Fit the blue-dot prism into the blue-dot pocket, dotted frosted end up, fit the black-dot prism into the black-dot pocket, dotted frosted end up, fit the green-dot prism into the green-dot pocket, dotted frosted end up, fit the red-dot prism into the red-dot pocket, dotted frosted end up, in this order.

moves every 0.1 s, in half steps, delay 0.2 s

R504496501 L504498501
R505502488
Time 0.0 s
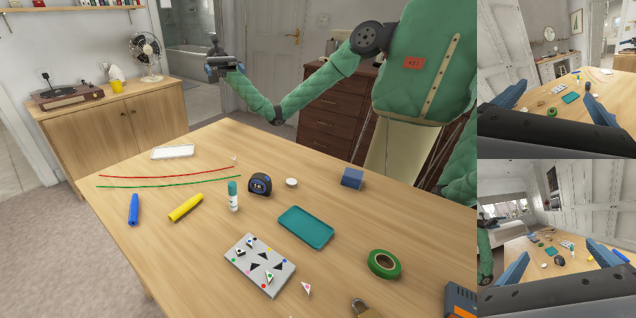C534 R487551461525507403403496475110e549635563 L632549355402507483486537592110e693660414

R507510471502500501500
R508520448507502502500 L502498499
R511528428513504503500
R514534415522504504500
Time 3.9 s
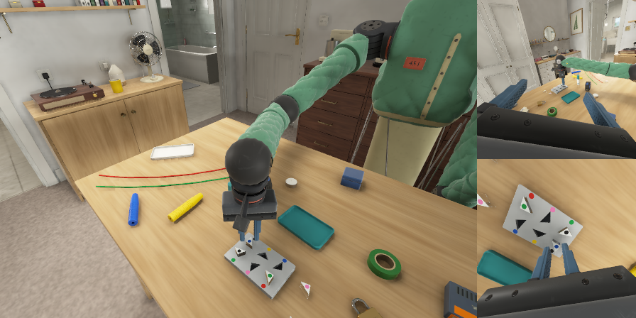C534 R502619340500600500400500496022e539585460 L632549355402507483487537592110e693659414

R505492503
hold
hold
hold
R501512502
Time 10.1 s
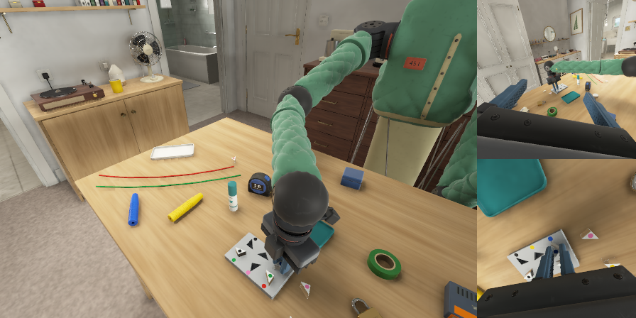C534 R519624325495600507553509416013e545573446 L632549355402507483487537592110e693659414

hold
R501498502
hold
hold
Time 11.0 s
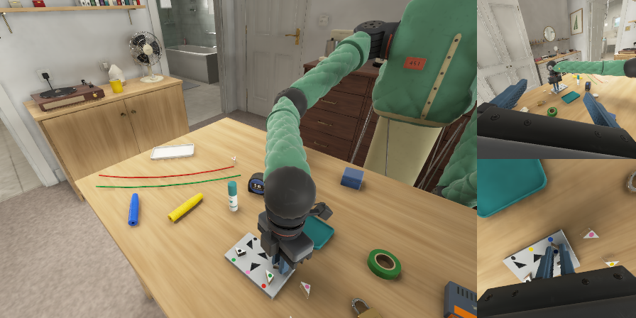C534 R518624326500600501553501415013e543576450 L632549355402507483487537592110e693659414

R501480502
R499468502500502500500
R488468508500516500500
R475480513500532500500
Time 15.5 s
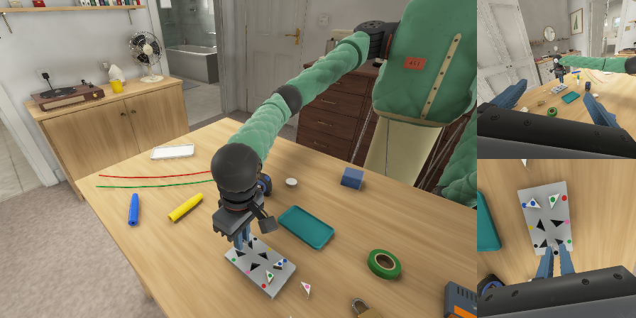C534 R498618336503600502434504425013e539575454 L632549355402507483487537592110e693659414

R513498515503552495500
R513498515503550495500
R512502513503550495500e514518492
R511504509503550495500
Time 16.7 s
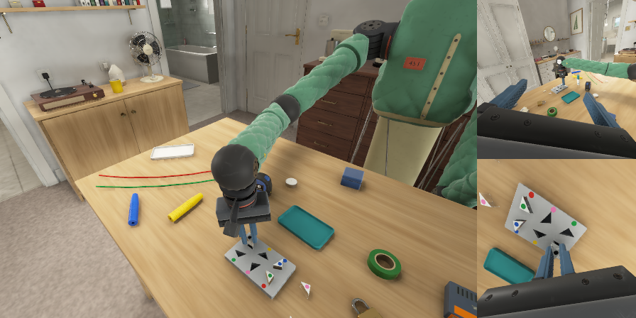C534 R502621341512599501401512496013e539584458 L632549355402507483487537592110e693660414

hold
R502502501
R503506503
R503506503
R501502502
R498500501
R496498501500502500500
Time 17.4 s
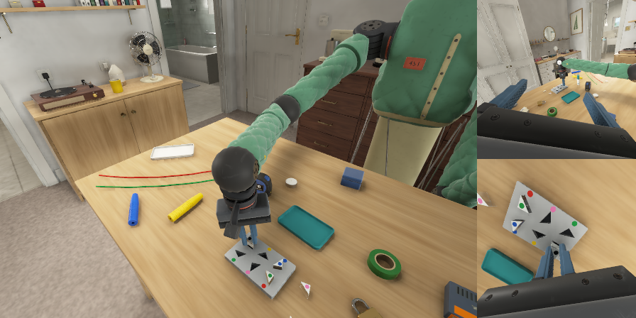C534 R502623341512599501401512496013e540585458 L632549355402507483487537592110e693660414

R499500502
R502500501499500504500
R504500501499500511500
R504500501500500516500
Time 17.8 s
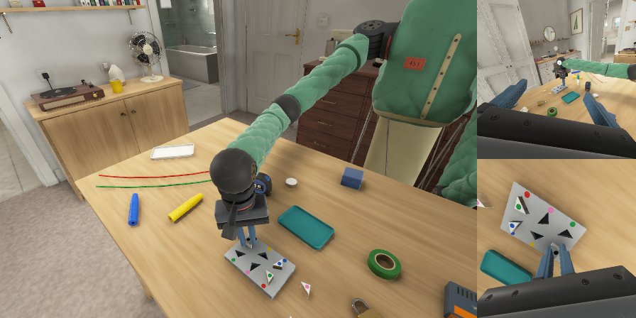C534 R502624341513599501401513497013e540585458 L632549355402507483486537592110e693660414

R503500503500500515500
R503502503499500511500
hold
hold
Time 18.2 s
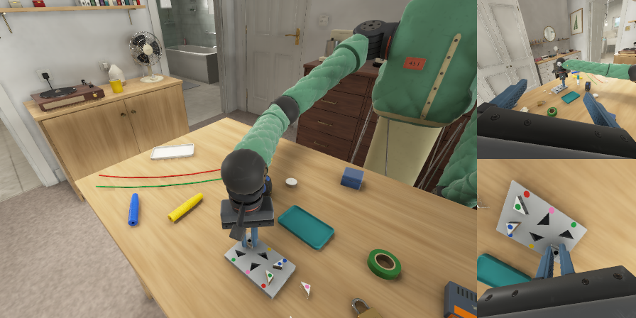C534 R502625341503600501400503496013e539586460 L632549355402507483487537592110e693660414

hold
R502498499500500500510
R502498501500500500507
hold
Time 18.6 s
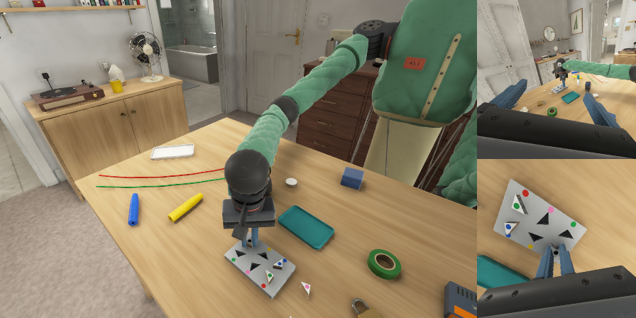C534 R502625341501600500400501497013e539587461 L632549355402507483487537592110e693660414

R502496501
R502486501
R502472501
R510466485501498502500
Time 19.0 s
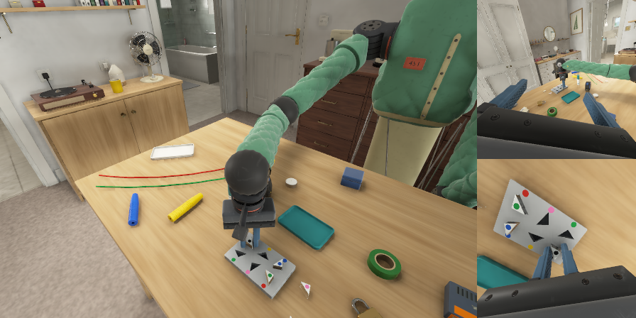C534 R502625341501600500400501496020e539587461 L632549355402507483487537592110e693660414

R525472456501494502500
R539486433500490500500
R545494421500490500500e565456407
R540496429499492502500e564458410
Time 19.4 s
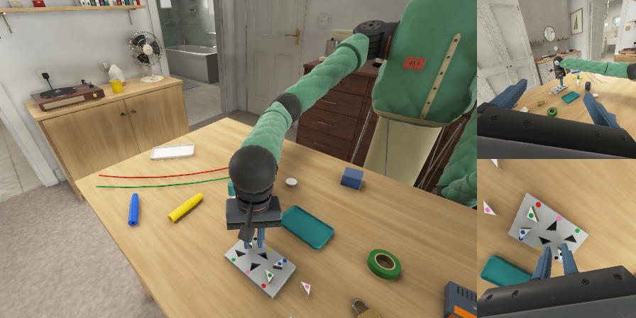C534 R505620335501600501400501494020e540583456 L632549355402507483486537592110e693660414

R532494450499494502500e552464432
R516494475e537474454
R507496488498498501500
R503496497
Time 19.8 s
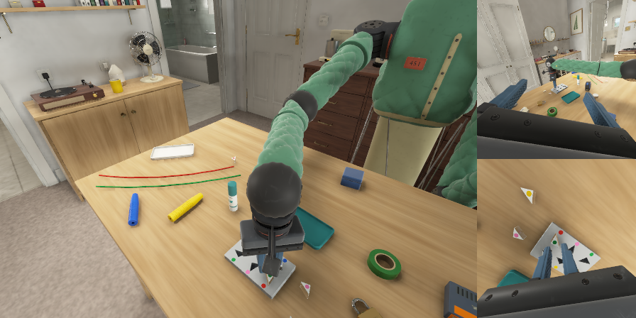C534 R512620321500600501401500488020e550576443 L632549355402507483487537592110e693659414

R502496501
R502496501500500500503
hold
hold
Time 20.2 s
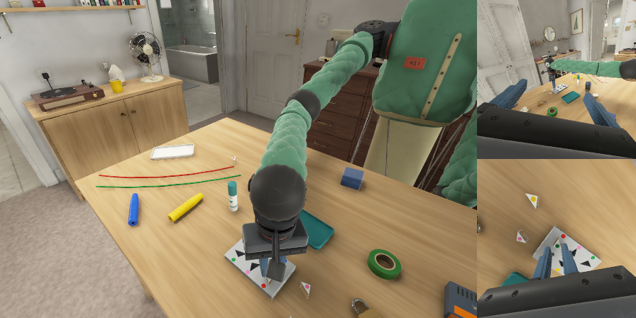C534 R513620320500600500401500488020e552575441 L632549355402507483486537592110e693659414

R501496504
hold
hold
hold
hold
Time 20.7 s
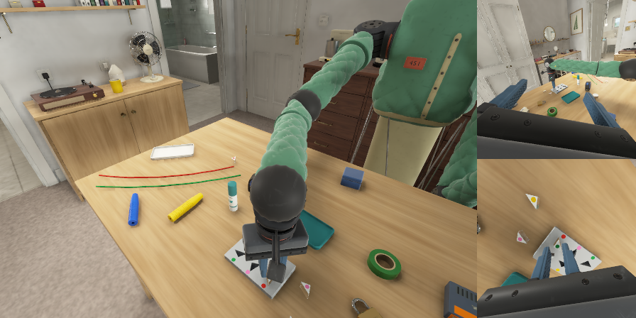C534 R513620320500600500401500488023e552575440 L632549355402507483487537592110e693659414

hold
R501510504
R501522502
R501524502498500499500
R501514502
R501506504500500500500
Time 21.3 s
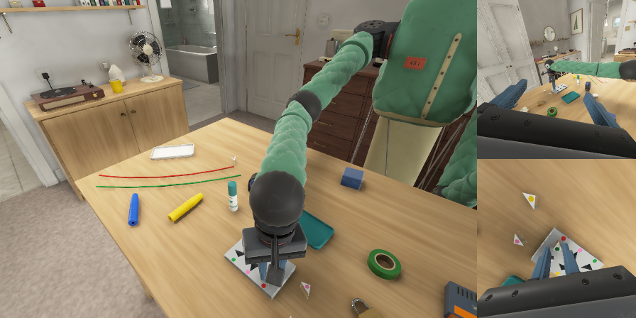C534 R513623319500600500401500488023e552576440 L632549355402507483486537592110e693659414

hold
hold
R501496504500500500477
hold
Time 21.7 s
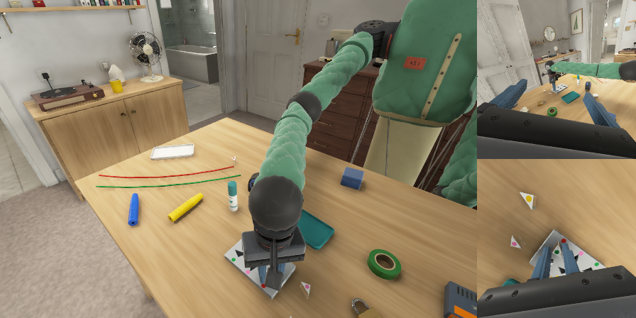C534 R512625319500600500401500488023e553576440 L632549355402507483486537592110e693659414

hold
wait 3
R503486503
R503476503
R499464504498508501500
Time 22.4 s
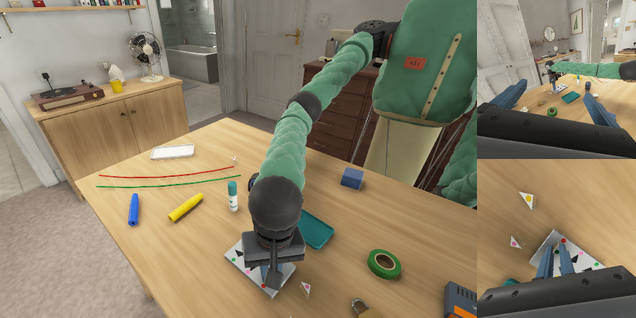C534 R512625320500600500401500488013e553576440 L632549355402507483486537592110e693659414

R494460510500518500500
R491468513501532502500
R489484513501544502500
R488496516501552502500
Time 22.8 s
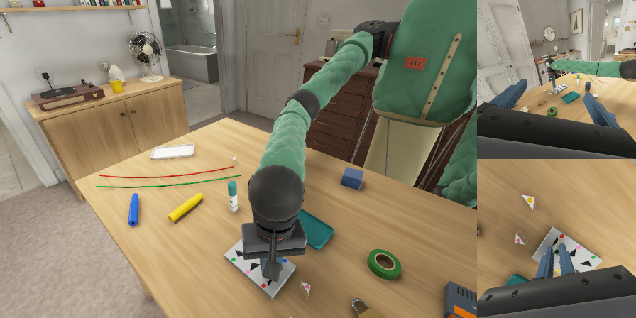C534 R512619320500600500400500494013e551575441 L632549355402507483486537592110e693659414

R488498516501554504500
R490498515501552504500e515504487
R490496515501552504500
R490498515501552504500
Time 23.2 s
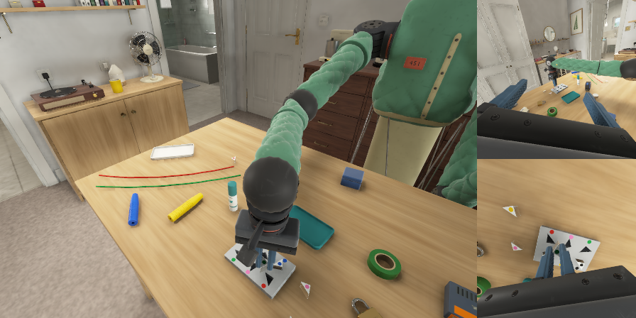C534 R509618323498600501404498529013e550575443 L632549355402507483486537592110e693659414

R488498516501552504500
R488498516502552501500e508480485
R487498514502554501500e508474483
R487496514502552501500e512478482
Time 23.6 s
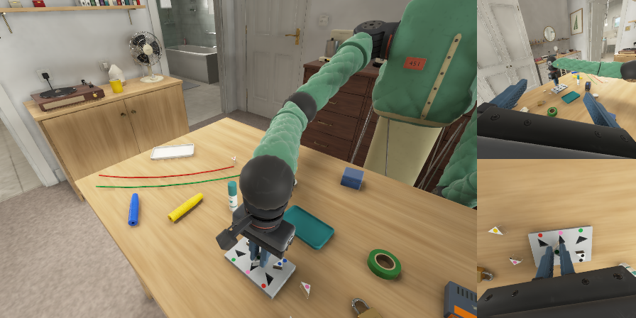C534 R506618325496600502422495563013e550578444 L632549355402507483487537592110e693659414

R488498516502552501500e513484480
R488498516502552501500
R488498516502552501500
R490496515502552501500e509474481
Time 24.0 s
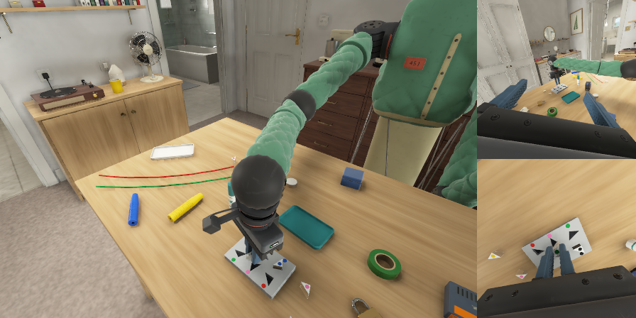C534 R503618328497600506452494588013e549576444 L632549355402507483486537592110e693660414

R488496516504554501500e511466478
R486496516504552501500
R488498516502552499500
R488500516502552499500
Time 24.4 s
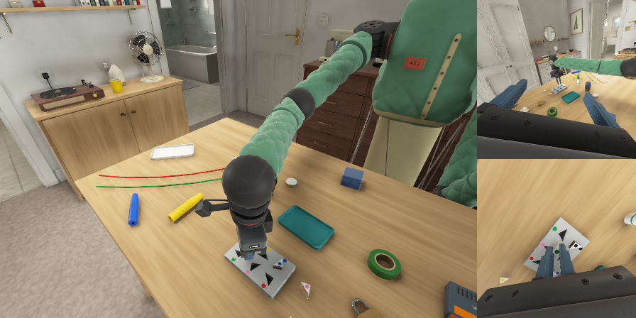C534 R500618331499600509490491599013e548574443 L632549355402507483486537592110e693659414

R490502515502550499500
R494508514502538499500
R495514512502524499500
R498510509502512499500
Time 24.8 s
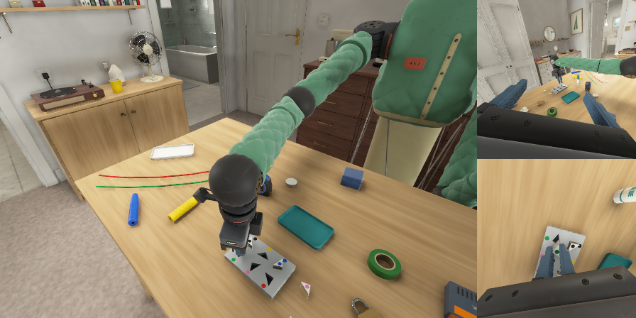C534 R497619333503599510527489596013e548573443 L632549355402507483487537592110e693659414

R501502504500506500500
R501498504
hold
hold
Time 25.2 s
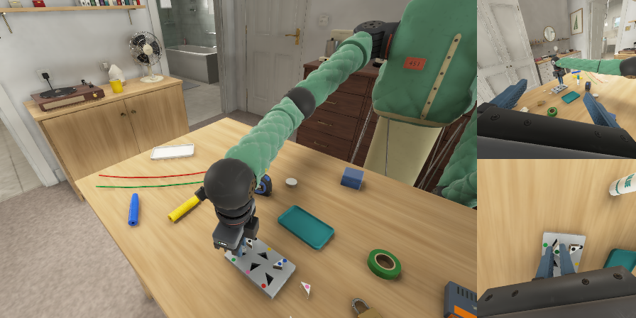C534 R496621334505599511539488591013e548573443 L632549355402507483486537592110e693659414

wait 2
R503500503
R505504503
R505504503
R502502501
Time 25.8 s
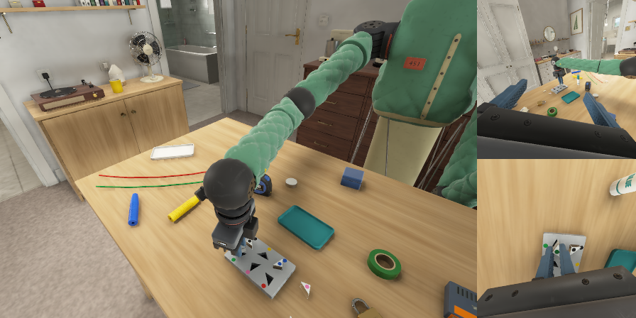C534 R496622334505599511539488591013e548573443 L632549355402507483487537592110e693659414

R501500502
R502498499
R502498499498500501500
R502500501495498504500
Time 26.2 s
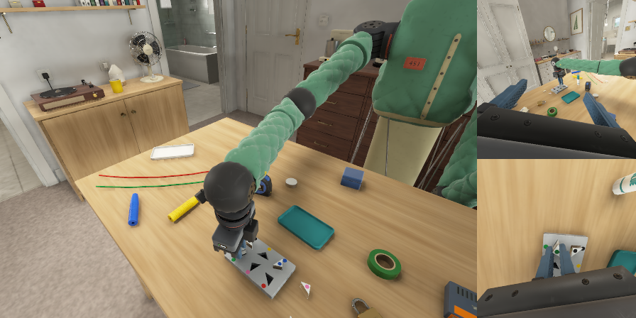C534 R496623334505599511539488591013e548574443 L632549355402507483486537592110e693659414

R503502503491500505500
R502502506485500506500
R502500506485500504500
R504504505490500503500
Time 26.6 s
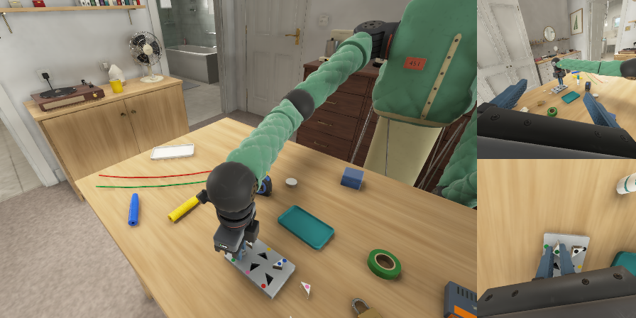C534 R496624334503600508539492592013e547576445 L632549355402507483487537592110e693660414

R502500501496500501500
R502500501498500501500
hold
hold
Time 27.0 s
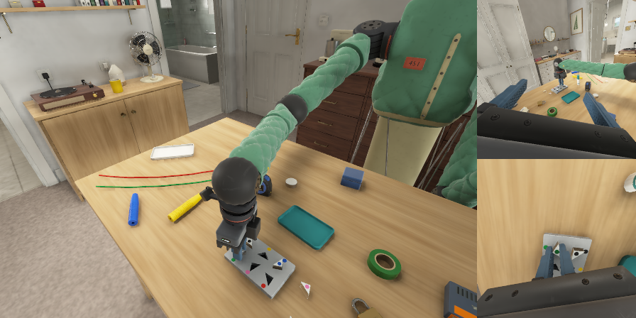C534 R496625334500600500539500592013e544582451 L632549355402507483486537592110e693659414

R503496503500500500510
R503496503500500500507
hold
R501496502
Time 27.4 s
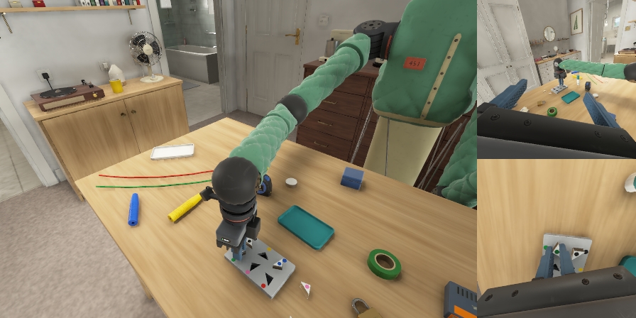C534 R496625334500600500539500592017e544582451 L632549355402507483487537592110e693660414

R501492502
R502478501
R503456503
R502430508500492500500
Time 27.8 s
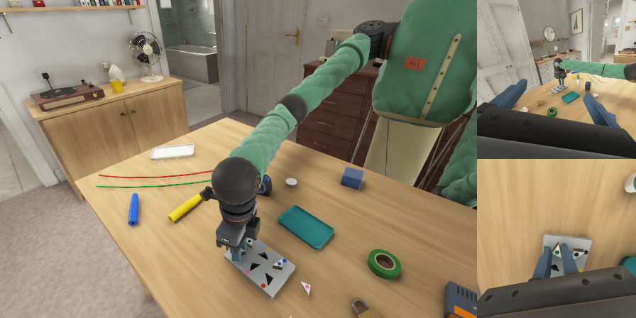C534 R496625334500600500539500592020e544582451 L632549355402507483487537592110e693660414

R500412516500484500500e493468491
R498404532500472500500
R499404548500460500503
R496416569500452500500e447470556
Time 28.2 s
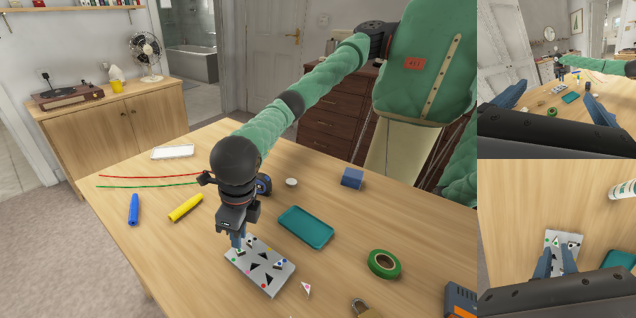C534 R496612336500600500534500594020e541578453 L632549355402507483487537592110e693660414

R497436586500450500500e429460582
R494456604502448499500e420452609
R493472610501448498500e425450618
R494488612501448498500e435454618
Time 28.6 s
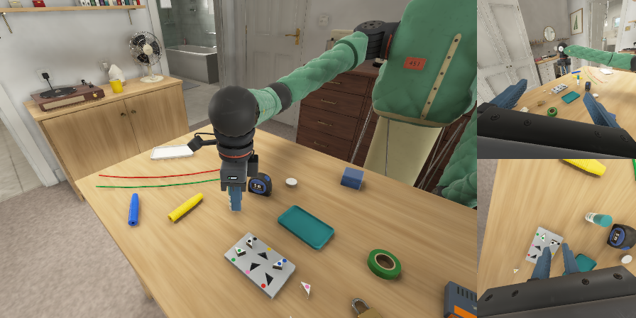C534 R495595349499600499502501600023e529573467 L632549355402507483487537592110e693659414

R494494614501448498500e451476613
R496500613501448498500e465498605
R496500611501450498500e474506601
R496500611501450498500 L504498499
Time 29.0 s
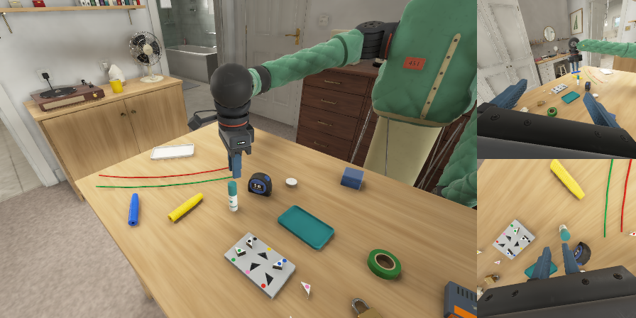C534 R494592372499600500464500593023e514565494 L632549355402507483487537592110e693660414

R496500613501448498500
R496502613499448498500
R496508611499448498500
R497522607502450499500
